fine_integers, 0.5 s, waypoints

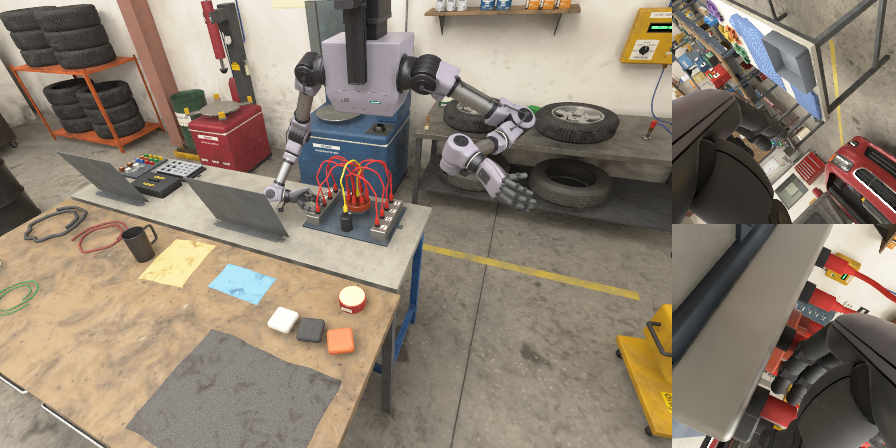R 148 -213 87, 32 92 -24, -94 34 2, 29, tips 14 26 124, 23 71 125, 5 70 125, -12 42 59, -28 40 54. L 318 585 446, -25 95 -18, -93 -19 30, 96, tips 15 12 123, 26 -105 124, 5 -106 125, -16 -106 122, -40 -102 103. Base. Camera 1279 502 1019, -69 -38 -61, -43 90 -8
14833,-21285,8660,-10835,15634,8756,2901,1436,2625,12420,2259,7054,12545,500,6997,12541,-1160,4171,5885,-2758,3963,5368,31833,58537,44580,-13950,14743,14886,9600,1504,1198,12309,2592,-10544,12443,500,-10621,12530,-1612,-10638,12167,-3973,-10204,10317,0,0,0

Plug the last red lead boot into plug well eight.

14486,-22114,9204,-10837,15640,8756,3059,1505,2425,12423,2269,6961,12543,500,6940,12523,-1134,4003,6592,-2715,3788,5897,31815,58529,44563,-13949,14746,14888,9600,1500,1196,12309,2592,-10542,12444,500,-10618,12530,-1612,-10638,12166,-3972,-10202,10318,-3,-2,-1
